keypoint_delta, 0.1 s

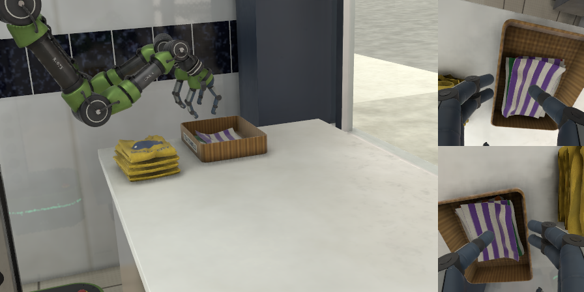R -76 473 1882, 4 100 7, -97 6 -23, 48, tips 0 -33 146, 12 32 147, -12 32 147. L -131 474 2040, 7 100 -3, 92 -5 38, 48, tips 0 33 146, 12 -32 146, -12 -32 147. Base. Camera 644, -2 30 95, 100 5 0

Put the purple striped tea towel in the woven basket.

R473463470550494505465504490t500475500i500526500m500526500 L463462509543494525464504486t500526500i500474500m500474500 B500500500
